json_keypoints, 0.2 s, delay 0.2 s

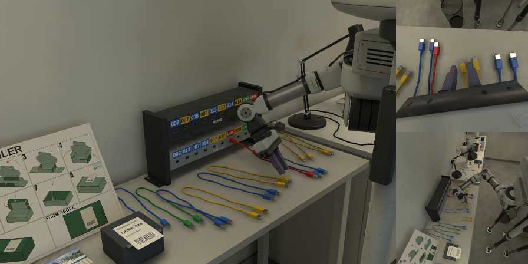R 594 -164 807, -54 -20 -82, -34 94 0, 24. Camera -183 848 1457, 71 -60 -38, -65 -76 -3
{"arm": {"points": [658.8, -139.7, 905.4, 601.8, -184.2, 807.1, 586.8, -142.9, 806.9]}}

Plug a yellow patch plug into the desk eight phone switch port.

{"arm": {"points": [659.3, -140.6, 899.9, 602.5, -185.0, 801.5, 587.6, -143.7, 801.2]}}
